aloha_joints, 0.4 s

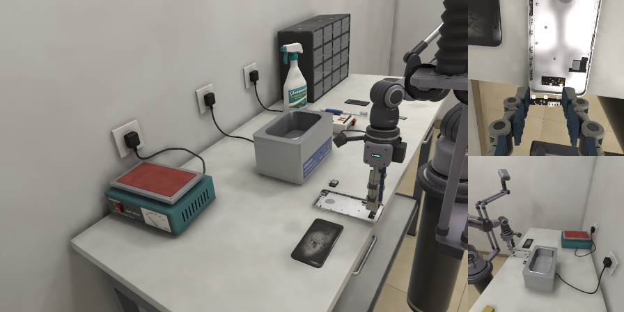R joints -55 -20 125 4 85 51, 129 213 52, -1 11 -99, 6 -99 -11, 36. Camera -37 858 536, 58 -66 -48, -79 -60 -13
[-0.954, -0.352, 2.180, 0.074, 1.487, 0.887, 0.34]

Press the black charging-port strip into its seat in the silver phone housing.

[-0.948, -0.281, 2.319, 0.073, 1.477, 0.897, 0.32]
